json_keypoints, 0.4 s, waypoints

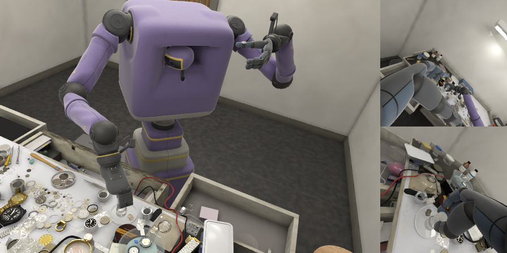R 618 -342 62, 0 1 -100, 99 12 0, 17, tips 16 21 105, 26 53 106, 7 53 106. L 436 83 426, -17 -96 -21, -96 12 26, 83, tips 17 11 104, 26 -92 107, 7 -92 107. Camera 1175 -460 720, -73 39 -56, 38 91 14
{"right": {"points": [618.1, -342.7, 182.1, 600.1, -343.7, 62.1, 636.4, -339.4, 62.1], "thumb": [16.4, 21.0, 105.3], "index": [26.3, 53.1, 105.5], "middle": [7.2, 53.1, 105.5]}, "left": {"points": [457.2, 198.7, 450.6, 387.1, 89.2, 439.0, 485.5, 77.1, 412.5], "thumb": [16.7, 10.8, 104.2], "index": [26.3, -91.7, 106.6], "middle": [7.2, -91.7, 106.6]}}

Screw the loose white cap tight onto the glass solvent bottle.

{"right": {"points": [619.3, -344.1, 188.1, 607.4, -342.8, 68.2, 629.1, -340.2, 68.0], "thumb": [19.6, 45.9, 96.5], "index": [26.3, 39.1, 98.8], "middle": [7.2, 46.1, 102.8]}, "left": {"points": [457.3, 198.7, 450.6, 387.1, 89.3, 438.9, 485.5, 77.1, 412.6]}}
